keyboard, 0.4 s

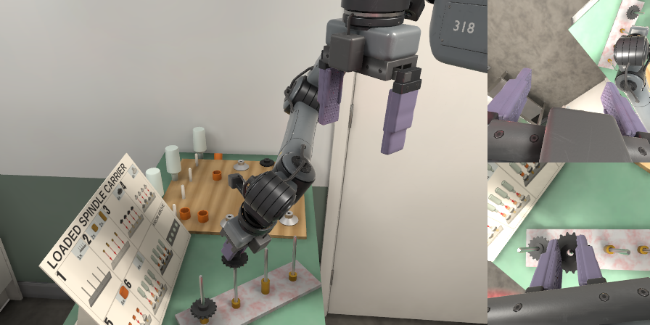R -29 559 657, -33 87 38, 75 0 66, 22. L 139 200 460, 0 100 0, -54 0 84, 94. Base. Camera 738, -1 47 88, 100 1 0

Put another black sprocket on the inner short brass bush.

R> a1 f8 w2 x10
